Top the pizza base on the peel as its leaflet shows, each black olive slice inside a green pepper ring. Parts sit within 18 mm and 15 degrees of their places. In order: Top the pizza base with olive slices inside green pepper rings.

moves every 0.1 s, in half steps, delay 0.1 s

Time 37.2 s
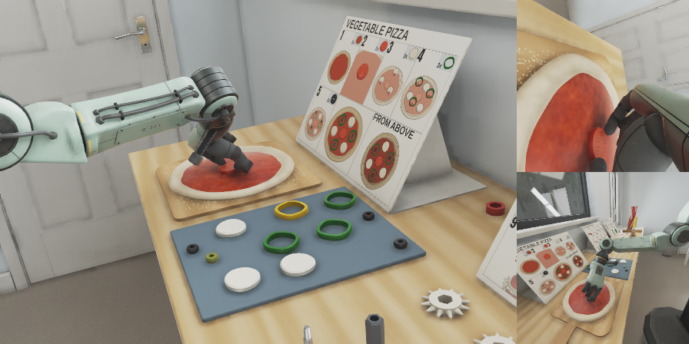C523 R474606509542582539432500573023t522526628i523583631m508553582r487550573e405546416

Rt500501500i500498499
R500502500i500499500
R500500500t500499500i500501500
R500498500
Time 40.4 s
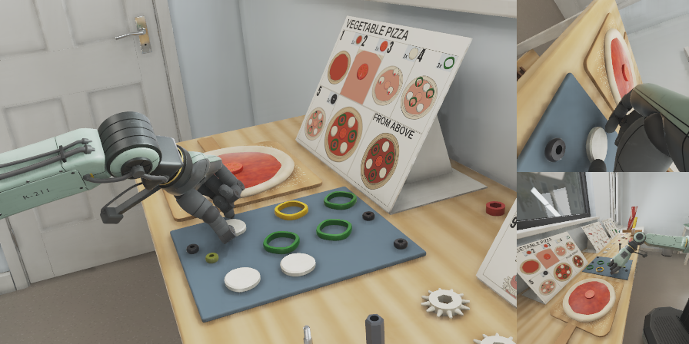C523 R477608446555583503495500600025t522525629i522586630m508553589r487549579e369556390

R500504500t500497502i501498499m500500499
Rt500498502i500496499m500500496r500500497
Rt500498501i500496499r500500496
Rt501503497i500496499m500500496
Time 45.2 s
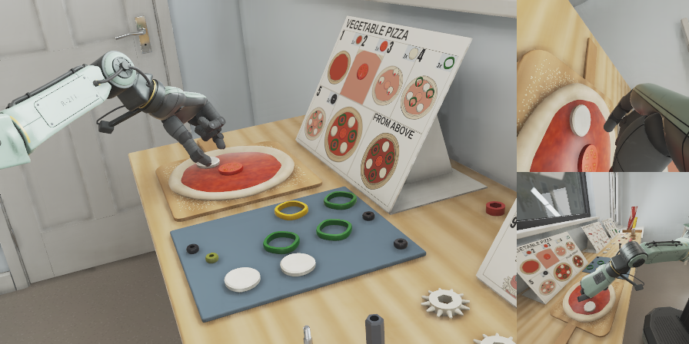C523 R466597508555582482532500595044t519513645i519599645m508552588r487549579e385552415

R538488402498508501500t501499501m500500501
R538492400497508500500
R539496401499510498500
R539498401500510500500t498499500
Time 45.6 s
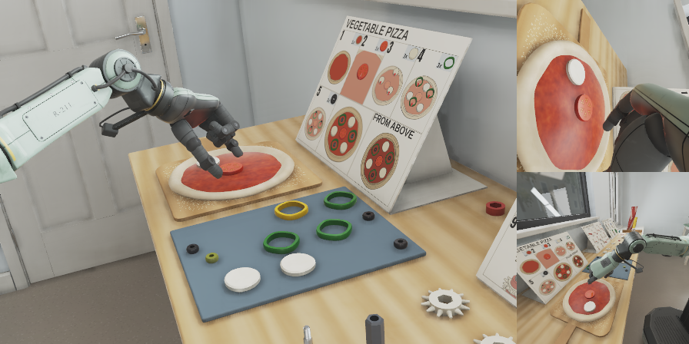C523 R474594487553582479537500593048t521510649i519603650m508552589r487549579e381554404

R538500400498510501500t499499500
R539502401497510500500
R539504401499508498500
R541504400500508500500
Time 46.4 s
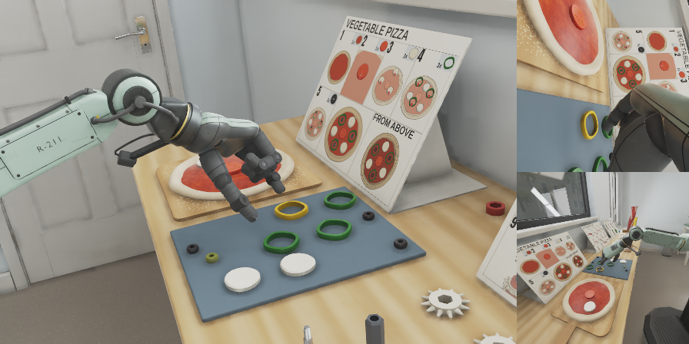C523 R491595442549583473549499587049t520509648i519603650m508552590r487549579e375556392

R537512405500508500500
R534516413497508500500
R527520433497506500500
R518520456
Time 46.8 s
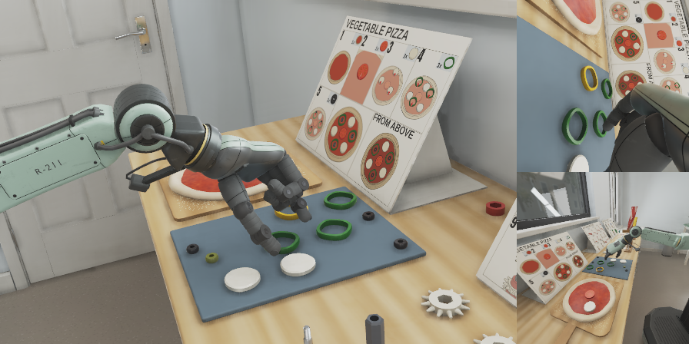C523 R499598421547583471553499585049t520509648i519603650m508552590r487549579e376556391

R507510478
hold
R500500500
hold
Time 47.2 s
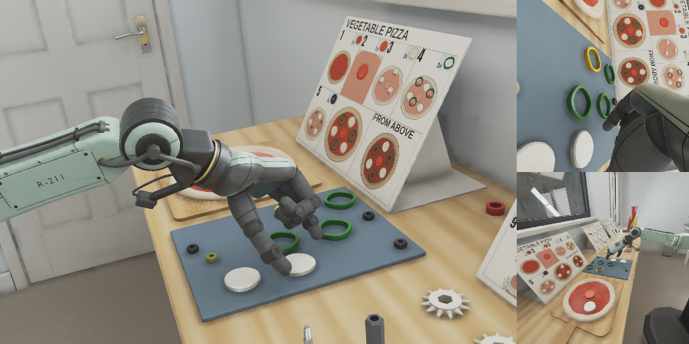C523 R501601414547583470554500584049t520509648i519603650m508552590r487549579e377556391

R500502500t500501499i500499499
R502516496t500505494i500495493
R504530492t501510486i501492488
R503530495t502511482i502491484
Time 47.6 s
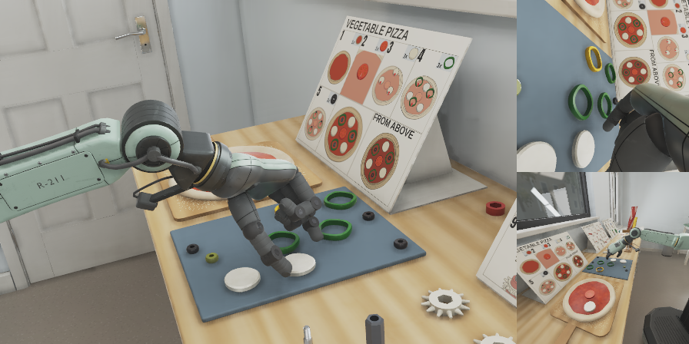C523 R501602414547583469554500584045t520512647i519600648m508552590r487549579e377556391

R503522497t502509487i503492488
R500514500t501508494i502492494
R500508500t500506498i501491498
Rt500506499i500494499
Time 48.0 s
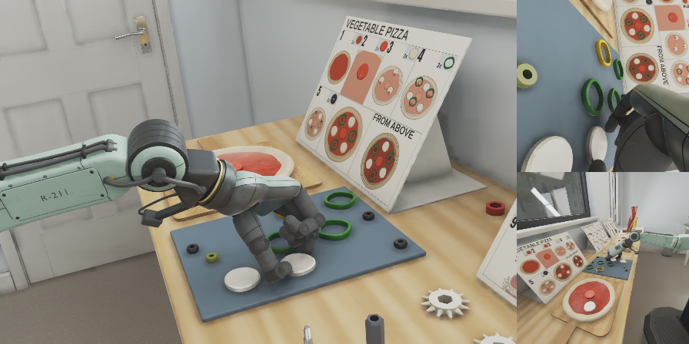C523 R502607413547583469554500584026t522525629i522587631m508552590r487549579e377556391

R499504498t500497502i501498499
Rt500499502i501497498m500500497r500500497
Rt500499501m500500496r500500496
Rt501503497i500496499m500500496
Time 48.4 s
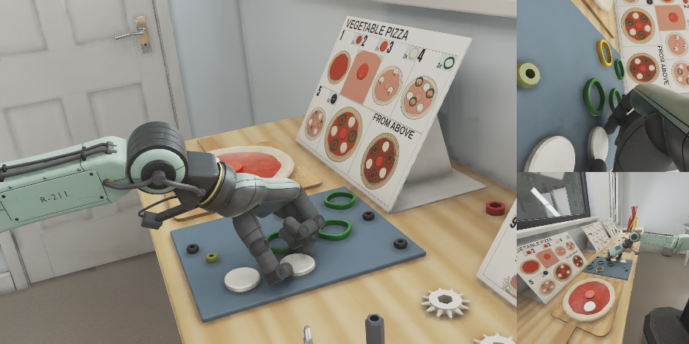C523 R502608413547583470554500584025t521525631i523585630m508552589r487549579e377556391

Ri500496500m500500496r500500497
Rm500500496r500500497
R500500500r500501497
R501500502i501495499m500500498
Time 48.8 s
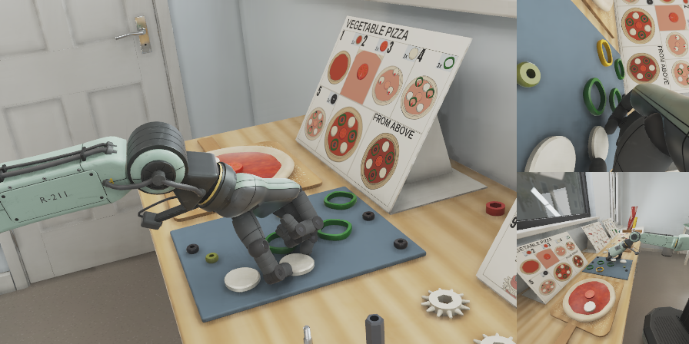C523 R502608413547583470554500584024t523526629i522585631m508553583r487549574e377556391

R501498502r500501498
R500496500m500500499
R500490500
R500484503
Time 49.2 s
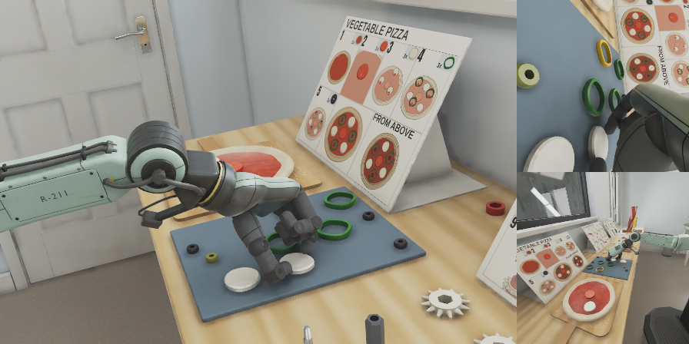C523 R502608413547583470554500584023t523526629i523584631m508553581r487550571e377556391

R499474514
R498468525500496500500
R495468541500492500500
R493468556500488500500
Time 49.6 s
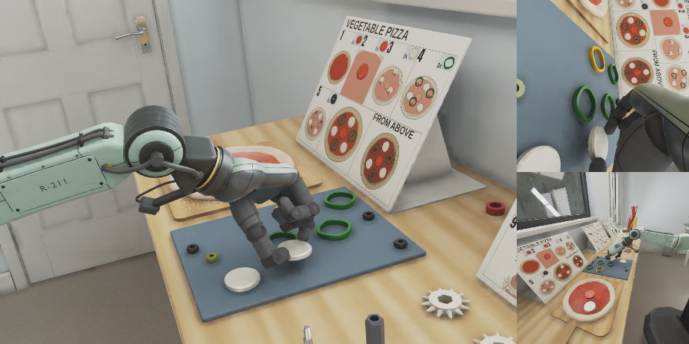C523 R501603416547583470553500585023t523526629i523584631m508552581r487550571e377556391

R491474573500484500500
R490480587500482500500
R489484598500480500500
R489488601502478499500
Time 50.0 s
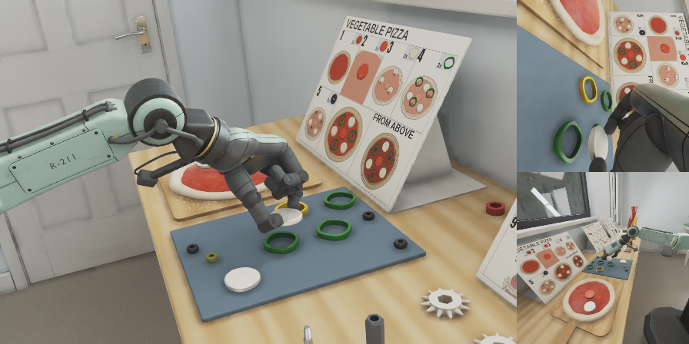C523 R500597432551582475544500590023t523526629i523584631m508552581r487550571e379555393

R489492601502478499500
R487496603502478499500
R487496603502476499500
R487498603500478500500
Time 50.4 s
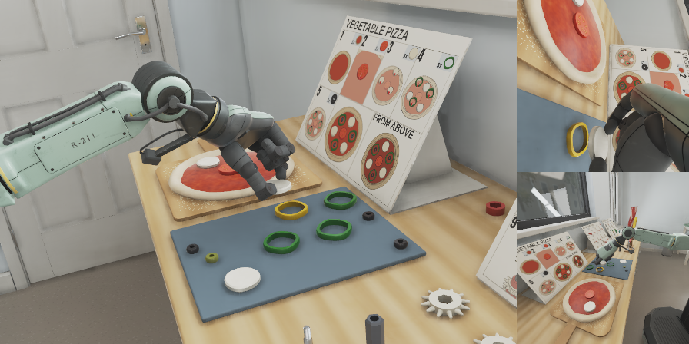C523 R498594455555582483529500596023t523526629i523584631m508552581r487550571e385555397

R489500604500478500500
R489504601502478499500
R489508601503478500500
R488510600503478500500
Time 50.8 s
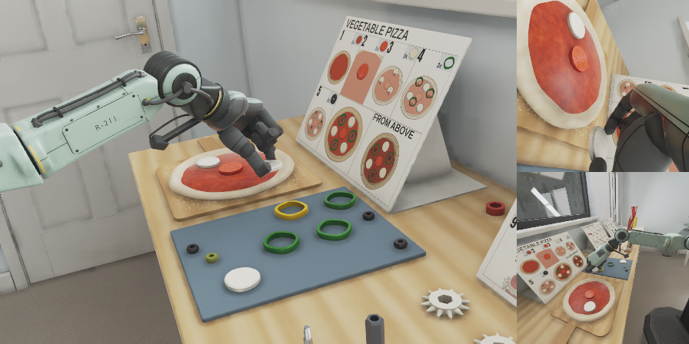C523 R495595478558581492512501599023t523526629i523584631m508552581r487550571e391553405

R489512598502478499500
R490516593502478499500
R492520580503482500500
R493524563503486500500
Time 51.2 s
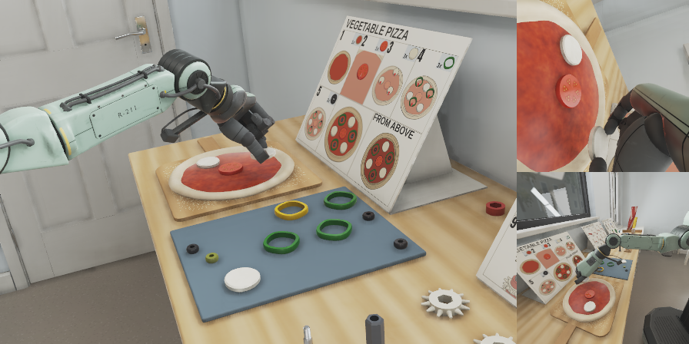C523 R493597501559581502496501600023t523526629i523584631m508552581r487550571e399549414

R495528546502490499500
R497530531502494499500
R497526515
R500516506
